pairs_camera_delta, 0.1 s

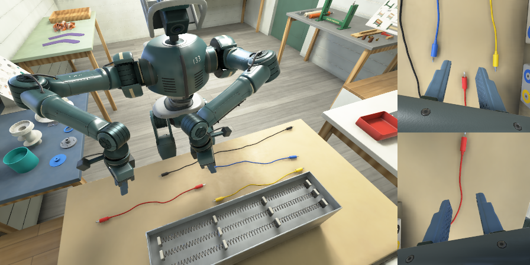R -253 175 613, -16 79 59, -65 -53 54, 36. L 48 116 679, 29 64 71, 9 72 -68, 36. Base. Camera 696, -3 -69 -73

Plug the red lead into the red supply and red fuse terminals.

R: position x=-37 y=+49 z=+8 rotation rx=+0.1 ry=+4.8 rz=+5.8 | L: position x=-36 y=+34 z=+9 rotation rx=-0.7 ry=-3.7 rz=-4.1 | base forward=+0 left=+0 turn_left=+0.0
